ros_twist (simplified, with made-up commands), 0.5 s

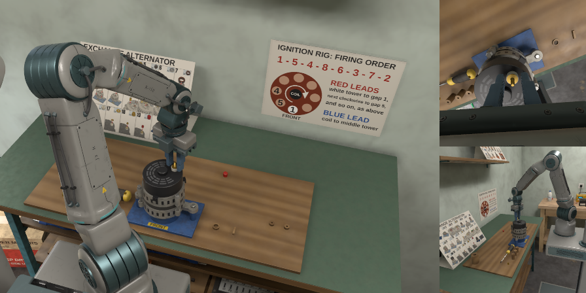R 436 2 207, 0 0 -100, -34 -94 0, 26. Base. Camera -416 -314 1087, 73 17 -67, 26 -96 4

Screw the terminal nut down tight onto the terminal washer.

twist: {linear: {x: -0.007, y: 0.056, z: 0.062}, angular: {x: 0.00, y: 0.00, z: 0.23}}
gripper: {position: 0.026}
cmd_vel: {linear: {x: 0.000, y: 0.000}, angular: {z: 0.000}}
